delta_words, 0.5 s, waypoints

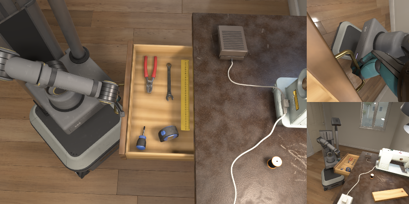R -136 1063 456, 50 77 40, -84 54 3, 0, tips 13 36 103, 18 41 105, 5 40 104. Camera 1087, 0 92 38, 100 0 0

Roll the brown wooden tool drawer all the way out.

R left 13 up 2 tipaway 0t504524487i498480490m499493495
